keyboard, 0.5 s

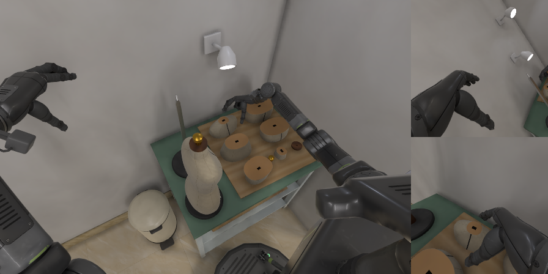R 111 787 731, -37 88 -30, -66 -2 75, 96, tips 15 -12 123, 24 106 124, 6 106 125, -10 40 66, -21 39 60. L -325 324 354, 9 82 57, -13 57 -81, 96, tips 15 12 123, 21 -106 124, 4 -106 125, -13 -107 122, -28 -104 102. Base. Camera 1640, -3 80 60, 100 3 0

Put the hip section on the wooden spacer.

R> d101 r21 w71 i1 e16
